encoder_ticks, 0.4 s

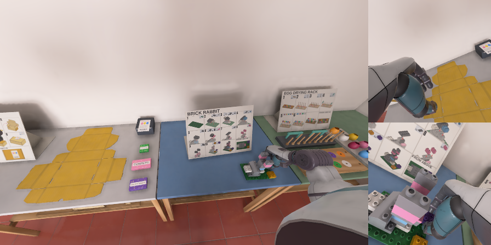R joints -15 27 41 120 42 -67 0, 368 -606 34, -1 1 -100, 96 -28 -1, 13, tips 22 34 153, 23 80 155, 9 56 79. L joints 119 90 -92 121 75 -66 34, 589 478 393, 1 0 -100, -100 0 -1, 36, tips 21 -30 154, 30 -86 154, 5 -87 154. Torso joints 514. Base. Camera 169 -26 711, 69 -23 -69, -32 -95 0
1882,2355,2512,3412,2527,1281,2044,13,22,34,153,23,80,155,9,56,79,3403,3076,1005,3419,2901,1298,2430,36,21,-30,154,30,-86,154,5,-87,154,514,0,0,2048

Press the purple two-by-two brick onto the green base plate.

1885,2351,2503,3401,2522,1291,2040,0,25,61,145,27,53,146,9,55,80,3403,3075,1006,3419,2900,1297,2432,36,21,-30,154,30,-87,154,5,-87,154,514,0,0,2048
